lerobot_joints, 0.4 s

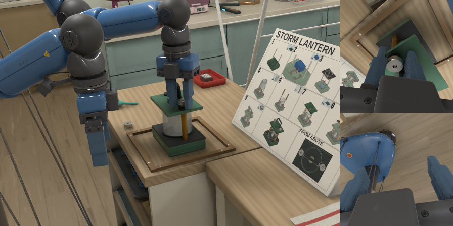R joints 27 -13 128 0 -114 -27, 312 -334 160, 1 0 -100, 0 -100 0, 94. L joints -39 30 70 0 -100 -83, 497 -115 145, 0 0 -100, -85 53 0, 31. Torso joints 841. Base. Camera 404 -1068 539, 6 91 -40, 99 -10 -8
{"right_j1.pos": 27.1, "right_j2.pos": -13.1, "right_j3.pos": 128.0, "right_j4.pos": 0.0, "right_j5.pos": -114.3, "right_j6.pos": -27.3, "right_grip.pos": 100, "left_j1.pos": -38.5, "left_j2.pos": 29.8, "left_j3.pos": 70.5, "left_j4.pos": -0.2, "left_j5.pos": -100.2, "left_j6.pos": -83.5, "left_grip.pos": 33, "t1.pos": 840.7, "forward.pos": 0.0, "left.pos": 0.0, "turn_left.pos": 0.0}

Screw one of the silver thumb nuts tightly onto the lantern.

{"right_j1.pos": 27.1, "right_j2.pos": -13.1, "right_j3.pos": 128.0, "right_j4.pos": 0.0, "right_j5.pos": -114.3, "right_j6.pos": -27.2, "right_grip.pos": 100, "left_j1.pos": -38.1, "left_j2.pos": 31.1, "left_j3.pos": 68.3, "left_j4.pos": -0.3, "left_j5.pos": -99.4, "left_j6.pos": -32.0, "left_grip.pos": 38, "t1.pos": 840.7, "forward.pos": 0.0, "left.pos": -0.1, "turn_left.pos": 0.0}
